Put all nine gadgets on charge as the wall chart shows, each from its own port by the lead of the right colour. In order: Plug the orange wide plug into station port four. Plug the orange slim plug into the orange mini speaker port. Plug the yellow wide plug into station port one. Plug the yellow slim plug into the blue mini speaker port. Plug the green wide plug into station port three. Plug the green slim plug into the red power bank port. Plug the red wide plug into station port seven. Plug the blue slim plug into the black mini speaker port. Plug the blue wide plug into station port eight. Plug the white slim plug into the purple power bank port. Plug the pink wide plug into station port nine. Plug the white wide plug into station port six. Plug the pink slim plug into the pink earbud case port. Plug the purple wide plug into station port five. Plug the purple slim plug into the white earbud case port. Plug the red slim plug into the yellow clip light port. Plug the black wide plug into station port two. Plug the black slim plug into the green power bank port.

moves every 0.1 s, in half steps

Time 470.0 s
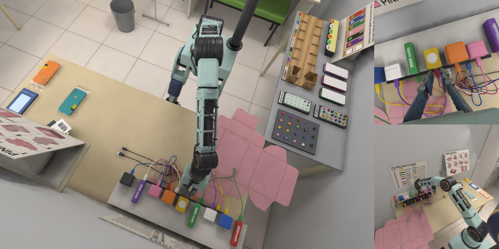C567 R526739268487594470407500538021e533633368

R505474520
R499474522
R479482528500506500500
R445484548500514500500
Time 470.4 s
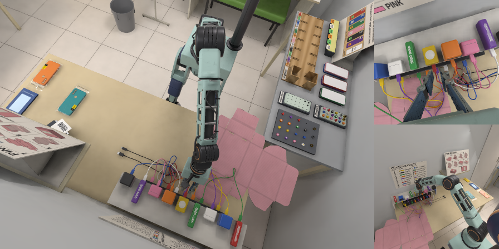C567 R525734273487594468408501539021e532627373

R414484563498528501500
R397494566498546501500
R391504563498558501500
R390508561497562502500
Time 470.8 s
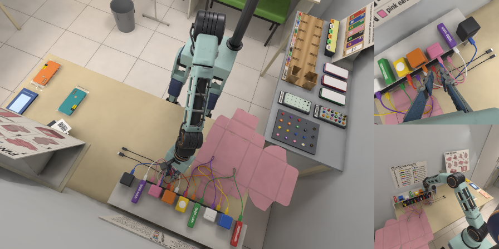C567 R504733287477593472424501565021e531620379

R390508561498562504500
R392506560499562505500
R392508560499562505500
R392508560499562505500e484518488
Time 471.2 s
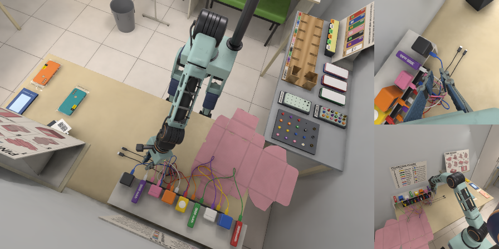C567 R479735300465592484463502593021e531621378

R393510562500562504500e477526483
R390512561500562504500
R402530554500560504500
R417560548501558506500
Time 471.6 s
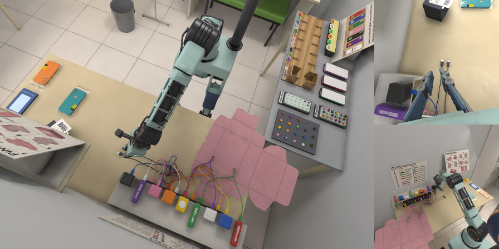C567 R456739313459591503509501600021e525628373

R443586533501550506500
R471596514500534504500
R492588502499518503500
R500564500
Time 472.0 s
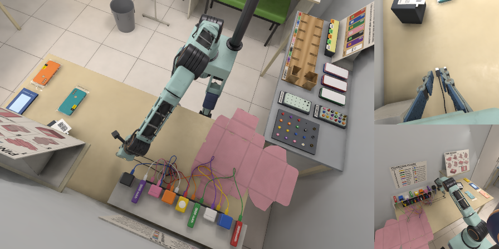C567 R448758317459590515536501593021e521646365

R502540499
R502520499
R502508499
R500504500
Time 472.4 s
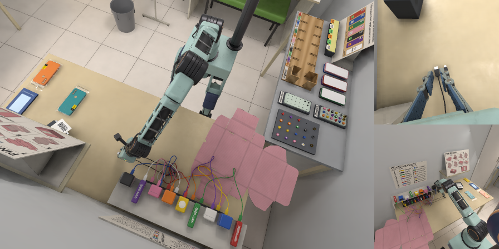C567 R448763317459590515536501593021e521649363

hold
hold
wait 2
R502504499498502501500
R502510499497502502500
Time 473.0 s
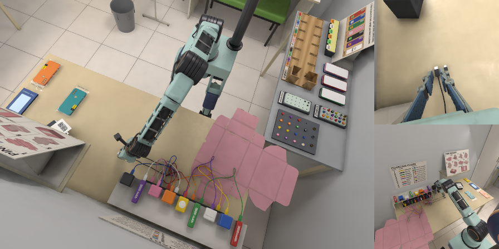C567 R448764317459590514536502593021e521649363

R503512501495502503500
R500510500495502503500
R500506500495502503500
R500510500496502500500
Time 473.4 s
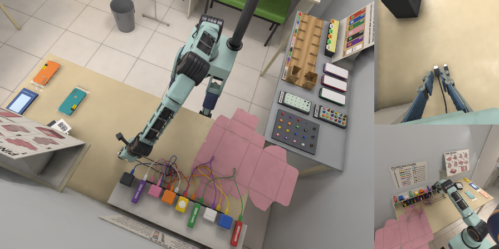C567 R448766317457590512538506592021e522650362

R502510499
R500512500
R500510500
R500510500
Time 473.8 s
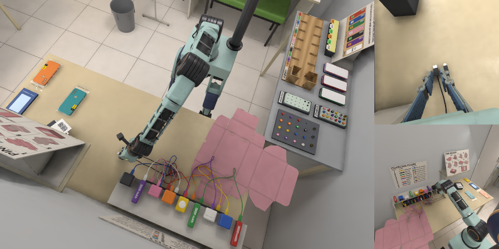C567 R449769317458590511538507592021e522651362

R500510500
R500512500
R500512500
R500500500
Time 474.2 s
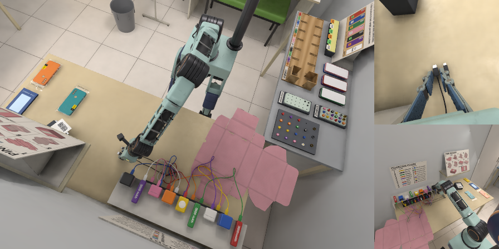C567 R449770317457590511538507592021e522652362

hold
hold
hold
hold
hold
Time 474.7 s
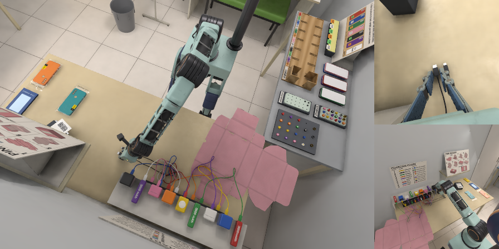C567 R449770317458590511538507592021e522652362

R500500500500500500479
hold
hold
hold
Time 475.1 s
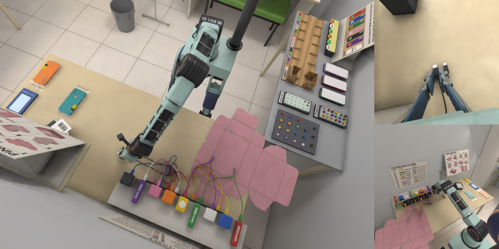C567 R449770317458590511538507592015e522652362

hold
hold
R511478507500496500500
R524458518502490499500
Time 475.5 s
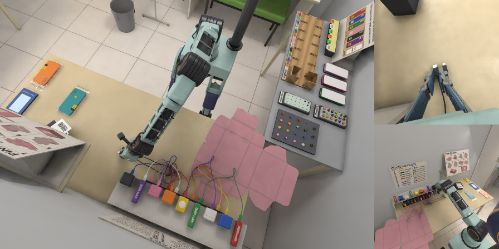C567 R450767318457590510536507593015e523650362

R548458535502482496500
R568476551502476492500
R579488556501474490500
R583494556501474490500
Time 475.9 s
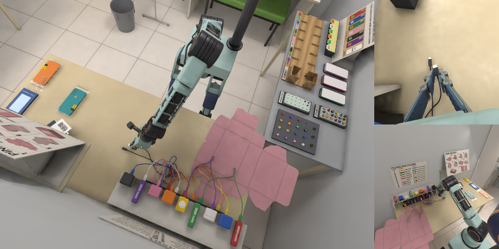C567 R465762329461592503519505598015e530633369

R587498551503474489500
R589498541504472491500
R591498533503470494500
R597498525504470495500
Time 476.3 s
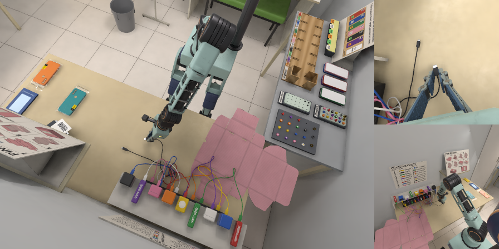C567 R485761338466594496497503600015e538622376

R599498519504470495500
R598498513504468495500
R599496507503468498500
R600492502503468498500
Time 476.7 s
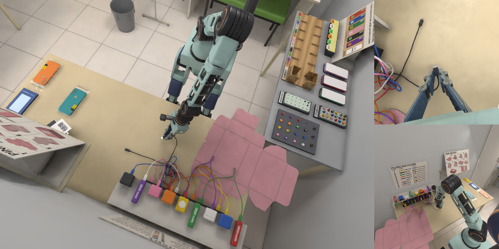C567 R506760341469594490473501596015e550617380

R599484491503468498500
R594478478504468500500e532480528
R589472462501466502500
R581468453499466503500
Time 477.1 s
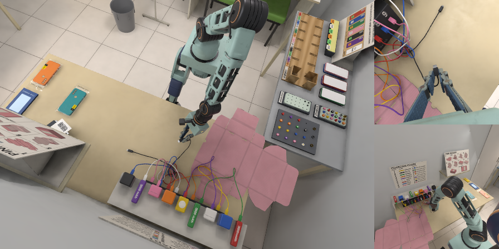C567 R526755335471594484449499586015e559613386

R577466449498466501500
R573464442498466501500
R566466434498468501500
R558468425498468504500
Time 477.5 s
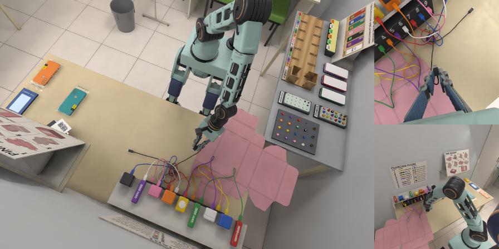C567 R542747322475594476430499571015e562610390

R549470416496470505500
R540474412495470503500
R534476407493470504500
R528480405492472502500
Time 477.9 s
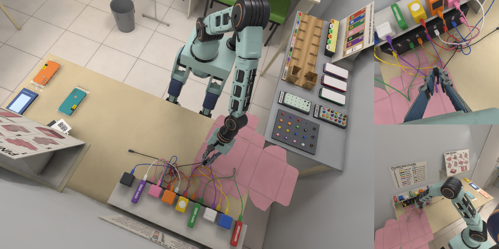C567 R551742303478592467416499554015e561613386

R522484406492474502500
R515488401494476501500
R508494403497482502500
R500500408497490502500
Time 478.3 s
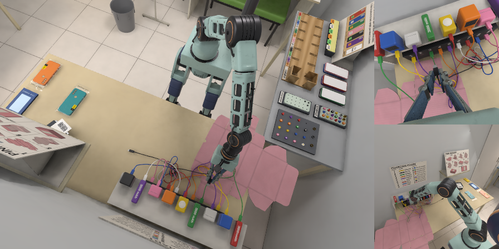C567 R554740282482591462409499540015e557620378

R498502432496494500500
R496502454
R498500476497498499500
R500500488
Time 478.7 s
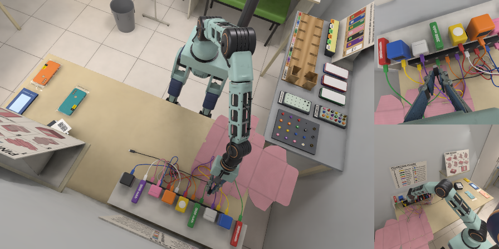C567 R553740273483590460408499538015e555627372

hold
R499500498
hold
hold
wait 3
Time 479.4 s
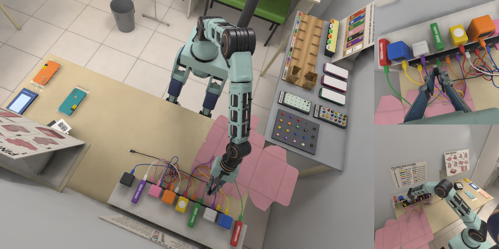C567 R553740272483590460408500538015e554627372

R497518490499500498500
R493536483
R491552477500498496500
R496552477e484540472
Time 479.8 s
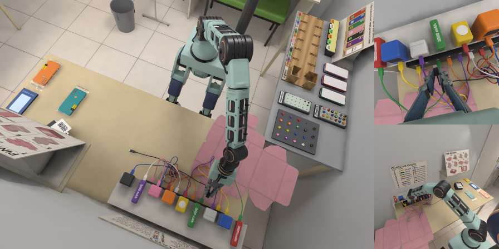C567 R552747269485590460408501538015e553632368

R510550478498500497500
R523546480496500498500
R523530484
R516514488
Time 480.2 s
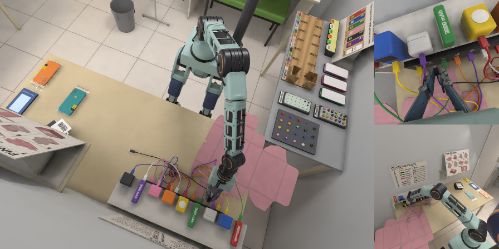C567 R555756265486590459407503538015e554640363

R510506494
R509506495
R507506496
R505504497
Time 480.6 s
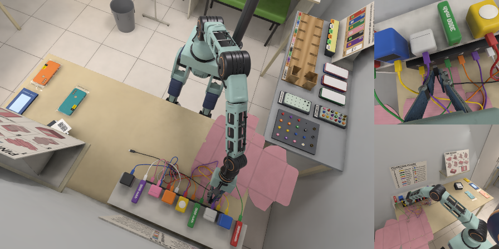C567 R557757264486590459408503538015e555642362

hold
R503500498
hold
hold
